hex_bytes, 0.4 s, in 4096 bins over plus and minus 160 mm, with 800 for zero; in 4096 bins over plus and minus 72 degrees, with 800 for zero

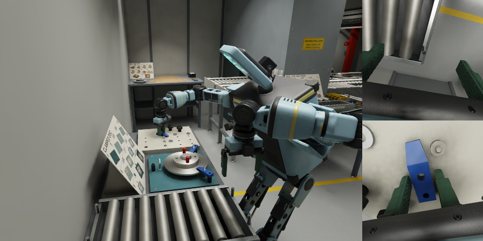R -141 606 1422, 0 100 0, -55 0 -84, 36. L 200 423 662, 0 100 0, 98 0 18, 110. Base. Camera 622, 0 34 94, 100 1 0

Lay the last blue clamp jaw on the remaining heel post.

7FF7FF7C1800800800DFD800800800800800800000800800800
